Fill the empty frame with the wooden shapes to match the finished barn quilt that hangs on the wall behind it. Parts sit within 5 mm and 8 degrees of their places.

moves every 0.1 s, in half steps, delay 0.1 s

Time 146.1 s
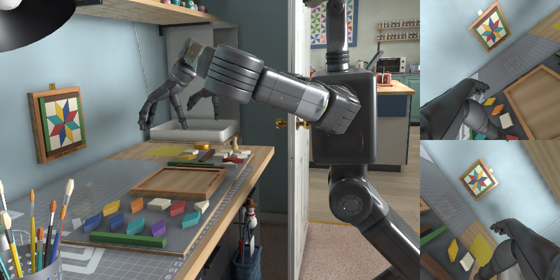C513 R490562628470591527407466510096t515488623i521606624m504606625r487607622l472604602e586539665 L465553517500600500596500472096t515512623i521394624m504394625r487393622l472396602e510514434

R516490476480500475500e469506491
R516488476482498478500e475502492
R516486476483498480500e479498493
R516486476484496483500e483498495
R515488478488496486500e485502495
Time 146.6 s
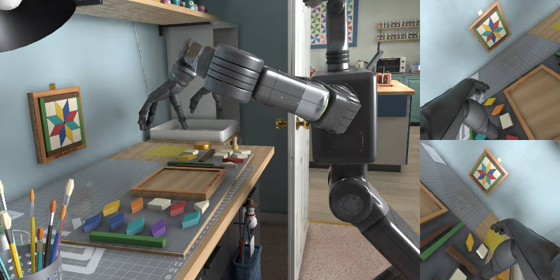C513 R494559621489599510402488515096t515488623i521606624m504606625r487607622l472604602e579539664 L465553517500600500596500472096t515512623i521394624m504394625r487393622l472396602e510514434

R514488481489496488500
R513490485490496491500
R510490488494496494500 L503498499
R507494492497498495500
R504496495499498497500
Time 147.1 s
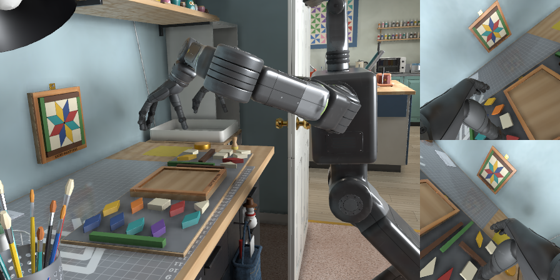C513 R498557617499600501401499512096t515488623i521606624m504606625r487607622l472604602e577539663 L465553517500600500596500472096t515512623i521394624m504394625r487393622l472396602e510514434

R503498499
hold
hold
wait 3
R504496499
hold
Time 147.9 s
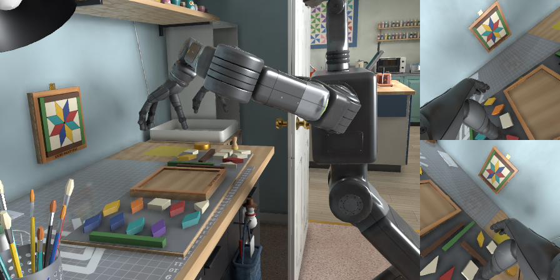C513 R498557616500600500401500511096t515488623i521606624m504606625r487607622l472604602e576539663 L465553517500600500596500472096t515512623i521394624m504394625r487393622l472396602e510514434

hold
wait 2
Li499500500m500508500r500503501
Li497500500m500530494r500525500l501510505
Li495500500m501553474r501555484l504540505
Li495500500m502551453r502559458l507562483
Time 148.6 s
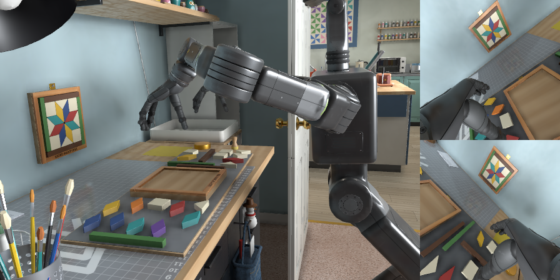C513 R498557616500600500401500511096t515488623i521606624m504606625r487607622l472604602e577539663 L465553517500600500596500472096t515512623i520394624m504405625r487401623l472398603e510514434

Lm502530457r502538446l506552457
Lm501509475r501513462l503524456
Ll500502473
Lr500499497l500500493
Lr501499499l501500498
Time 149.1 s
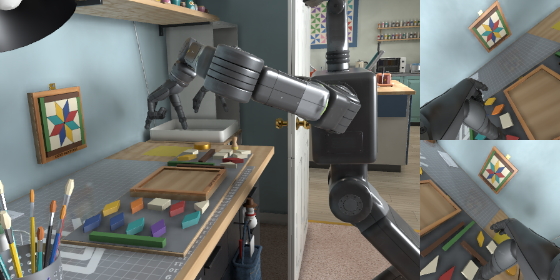C513 R498557616500600500401500511096t515488623i521606624m504606625r487607622l472604602e577539663 L465553517500600500596500472072t515512623i515395624m506456575r490460568l478461563e510514434

Ll501500498
Lr500500499l501500498
Ri499500500m500495500r500499500 Ll500500499
Ri497500500m500471496r500482501l500494503
Ri496500500m501446477r501452490l503467506
Ri495500500m502447460r502438461l507440489
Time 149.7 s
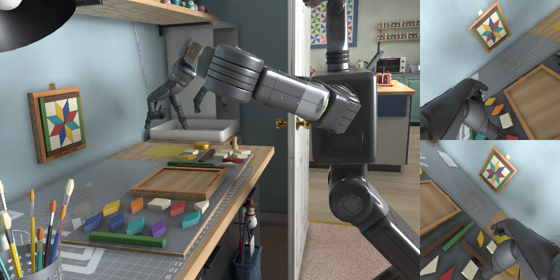C513 R498557616500600500401500511093t515488623i519606624m504587624r488595623l472600604e577539663 L465553517500600500596500472072t515512623i515395624m506456575r490460566l479461560e510514434

Rm502469455r502456449l507443460
Rm501490471r502482460l503470455
Rl500496471
Rr500500496l500502489
Rr500500496l501500496
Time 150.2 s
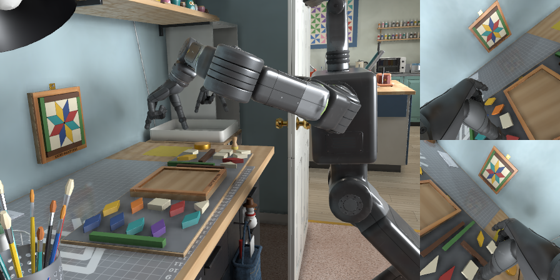C513 R498557616500600500401500511072t515488623i515605624m506544575r490540570l478539563e577539663 L465553517500600500596500472072t515512623i515395624m506456575r490460566l479461560e510514434

hold
hold
Rl500500499
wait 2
R493510502500508500500t500503501i500492502 L509512484500498500500t500497501i500508502
R481526509500516500500t500508502i500486502 L516530467t500492502i500514502
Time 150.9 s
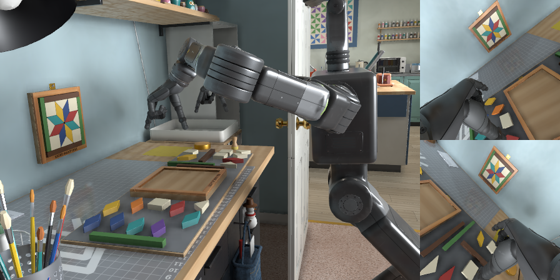C513 R498557616500600500401500511072t515488623i515605624m506544575r490540567l479539559e577539663 L465553517500600500596500472072t515512623i515395624m506456575r490460566l479461560e510514434

R464548516500526500500t500511501i500484497 L525556441500494500500t500489501i500516497
R450564520499534502500t500512500i500488493 L532574424500492500500t500488501i500512494
R438582525500542500500t500509498i500490487 L539590407500492500500t500491498i500510487
R430590529500548500500t500509493i501491486 L541594402500492500500t500491493i501509486
R427594532500550500500t500512486i500496493 L543596400500490500500t500489486i500503493
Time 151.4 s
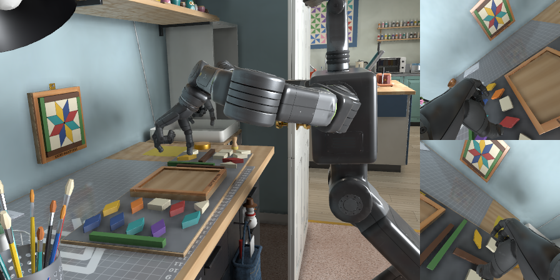C513 R486572621501600500407501538044t515503624i515582615m506544575r490540567l479539559e571544660 L472570500500600500597500477044t515497624i515418616m506456575r490460566l479461560e518524420

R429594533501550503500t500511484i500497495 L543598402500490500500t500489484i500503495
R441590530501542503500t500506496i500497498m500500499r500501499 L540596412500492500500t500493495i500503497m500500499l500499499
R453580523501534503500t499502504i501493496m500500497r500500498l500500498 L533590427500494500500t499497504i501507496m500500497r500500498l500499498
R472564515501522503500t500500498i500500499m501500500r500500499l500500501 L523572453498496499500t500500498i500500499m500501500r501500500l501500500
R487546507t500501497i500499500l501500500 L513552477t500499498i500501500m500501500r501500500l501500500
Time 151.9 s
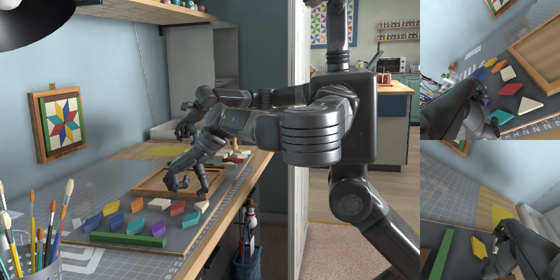C513 R471595628500600500427501568029t515515614i516574607m506544573r490540565l479539558e559554652 L481594478500600500599500484028t515484614i516426607m506456573r490460565l478461559e540539404

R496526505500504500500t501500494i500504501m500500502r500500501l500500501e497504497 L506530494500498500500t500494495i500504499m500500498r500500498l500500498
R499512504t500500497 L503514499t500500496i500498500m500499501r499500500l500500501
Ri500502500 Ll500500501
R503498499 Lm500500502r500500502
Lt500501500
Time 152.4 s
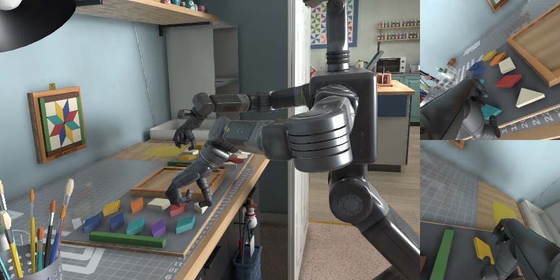C513 R470600629500600500429500570030t516516607i516578608m506544575r490540566l478539560e557556650 L482600476500600500599500485028t516483607i516423607m506456574r490460565l479461560e543541403

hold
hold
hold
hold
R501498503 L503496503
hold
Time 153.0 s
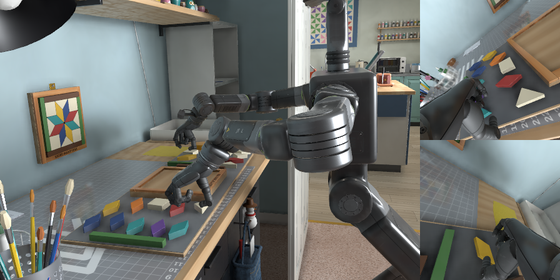C513 R470600629500600500429500570030t516516607i516578607m506544575r490540566l478539560e557556650 L482600476500600500599500485029t516484607i516422607m506456574r490460566l479461560e543541403

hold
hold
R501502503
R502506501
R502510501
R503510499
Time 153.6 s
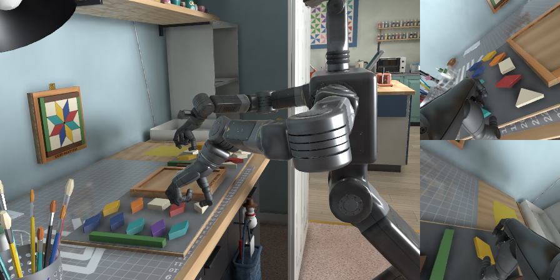C513 R470601629500600500429500570030t516516607i516578607m506544575r490540566l478539560e557556650 L482600477500600500599500485029t516484607i516422607m506456574r490460566l479461560e543541403

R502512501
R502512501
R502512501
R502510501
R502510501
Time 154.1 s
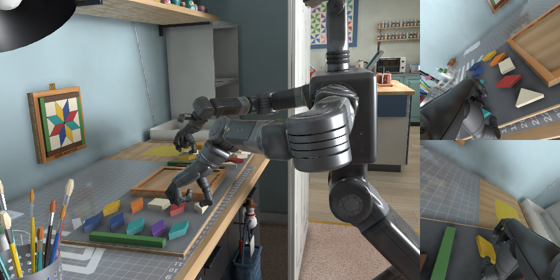C513 R470604629500600500429500570030t516516607i516578607m506544575r490540566l478539560e557558650 L482600477500600500599500485029t516484607i516422607m506456574r490460566l479461560e543541403

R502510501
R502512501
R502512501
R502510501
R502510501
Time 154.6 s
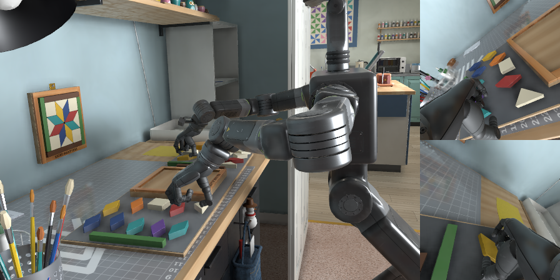C513 R470607629500600500429500570030t516516607i516578607m506544575r490540566l478539560e558559650 L482600477500600500599500485029t516484607i516422607m506456574r490460566l479461560e543541403

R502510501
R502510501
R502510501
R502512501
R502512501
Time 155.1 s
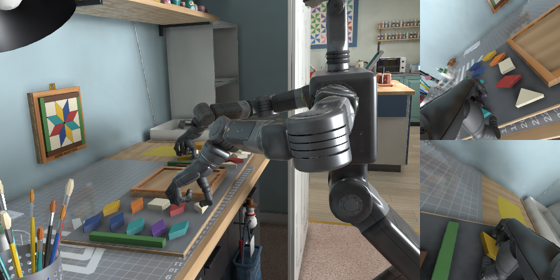C513 R470610629500600500429500570030t516516607i516578607m506544575r490540566l478539560e558561650 L482600477500600500599500485029t516484607i516422607m506456574r490460566l479461560e543541403

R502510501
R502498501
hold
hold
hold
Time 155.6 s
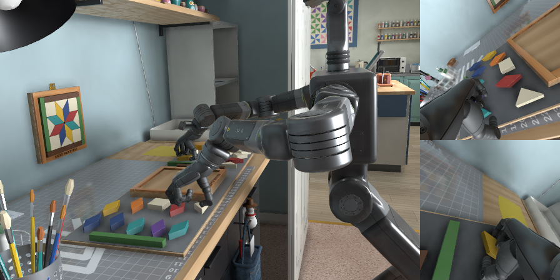C513 R470611628500600500429501570030t516516607i516578607m506544575r490540566l478539560e558561650 L482600477500600500599500485029t516484607i516422607m506456574r490460566l479461560e543541403

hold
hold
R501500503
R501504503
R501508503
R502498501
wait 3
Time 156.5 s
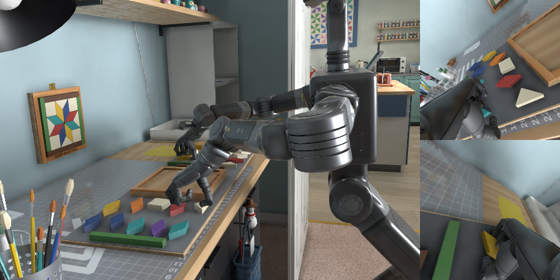C513 R470611628500600500429501570030t516516607i516578607m506544575r490540566l478539560e558562650 L482600477500600500599500485029t516484607i516422607m506456574r490460566l479461560e543541403

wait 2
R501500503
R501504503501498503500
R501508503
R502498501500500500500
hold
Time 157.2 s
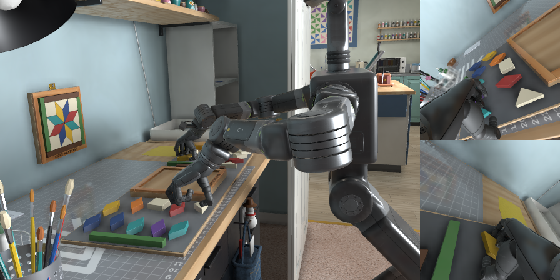C513 R470611628499600500428499570029t516516607i516578607m506544575r490540566l478539560e558562650 L482600476500600500599500485029t516484607i516422607m506456574r490460566l479461560e543541403

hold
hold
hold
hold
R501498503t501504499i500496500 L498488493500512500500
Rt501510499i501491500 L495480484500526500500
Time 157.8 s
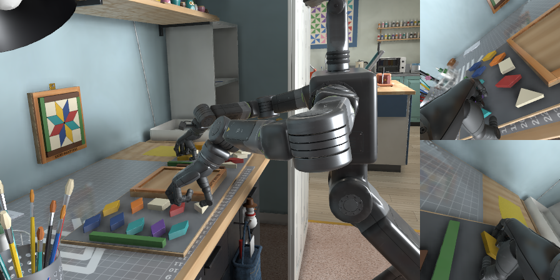C513 R470611629500600500428500570030t516516607i516578607m506544575r490540566l478539560e558562650 L482600477500600500599500485029t516484607i516422607m506456574r490460566l479461560e543541403

Rt501505500i500499500 L489482469500546500500
Rt500504499i500497499m500500498r500501499l500500499 L485490460500562500500
Rt500499500i500497500m500500499r500501500l501500500 L481496454500570500500
Rt500501500 L479500454501572503500
R502498501t500500501i500499501m500500501r500500501 L483508461501562503500
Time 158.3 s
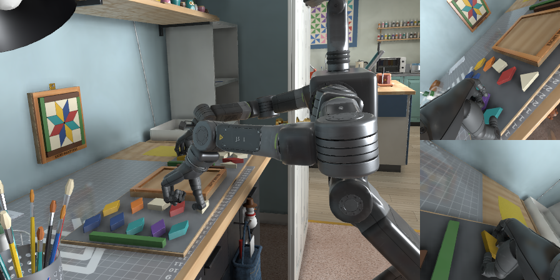C513 R470611629500600500428500570020t517523606i517571607m506544573r490541566l479539559e558562650 L479597468501600500582499443029t516484607i516422607m506456574r490460566l479461560e553542399

Rt500503499i500498499m500499500r500500499l500500499 L486520471501548503500
Rt501507498i501494498m500500497r500500497l500500498 L495520484500530500500
Rt501509497i502491496l500500497 L500514494498514499500
Rm500500497r500500497
R501496503t501510497i502490497m500500497r500500497l501501497
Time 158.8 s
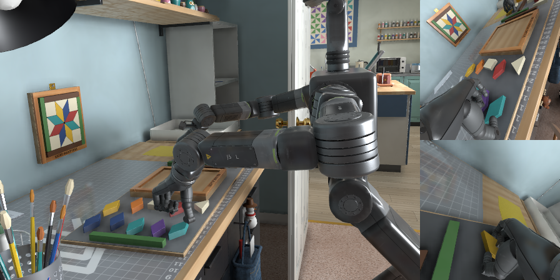C513 R470610629500600500428500570018t517524606i517569607m506544571r490541563l479539557e558562650 L476601462500600500561500421029t516484607i516422607m506456574r490460566l479461560e553542399

Ri501490497m500500497 L501498503
R502494501m500500497r500500497l501501498
R502484501m500500497r500500497l500500498
R502464501
R503446484500502500500m500500497r499501497l500500498
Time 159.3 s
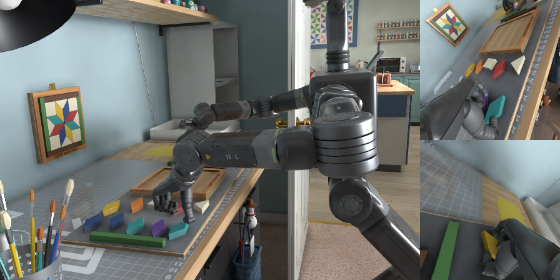C513 R470608629500600500428500570017t517524607i517569608m506544566r491541559l479540554e558561650 L476601462500600500561500421029t516484607i516422607m506456574r490460566l479461560e552542399

R509436459500504500500
R513446418499508502500
R518472386499512502500m500501498r500501499l500501499e448496457
R519494364499514502500e437506441
R521498358499516502500 L502498501
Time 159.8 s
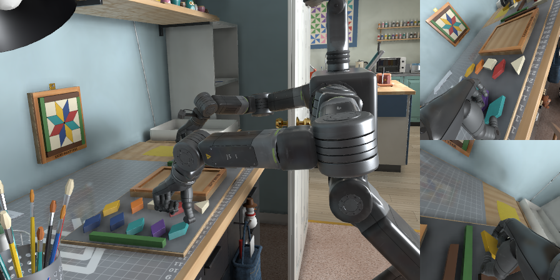C513 R473598611498600500433499574018t517524607i517569608m506544563r490542557l479541552e552558646 L476601462500600500561500421029t516484607i516422607m506456574r490460566l479461560e552542399

R521500358498516499500r500501499l500501499e430508415
R522500360498516499500e430480414
R522500360497516501500e430450409
R522498360497516501500e433434400
R521498366497514501500e441432392
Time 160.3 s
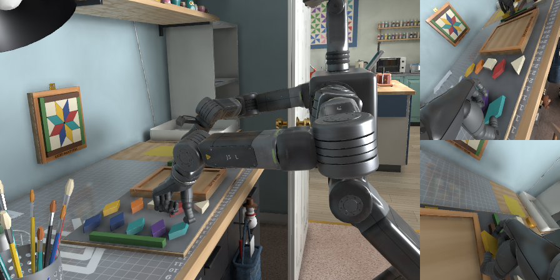C513 R478598575497600499444499583018t517524607i517569608m506545563r490543556l478542551e535555625 L476601462500600500561500421029t516484607i516422607m506456574r490460566l479461560e552542399

R519498376498514499500e455436390
R516504400498510499500e469458405
R512508433498508499500e482486430
R508512467
R504506489
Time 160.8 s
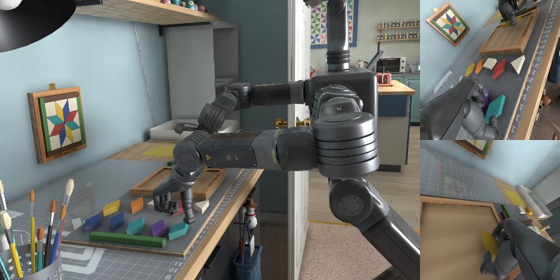C513 R481599549497600499453499588018t517524607i517569608m506545563r490543556l478542551e525543602 L476601462500600500561500421029t516484607i516422607m506456574r490460566l479461560e552542399

R500502500
hold
hold
hold
L501500503
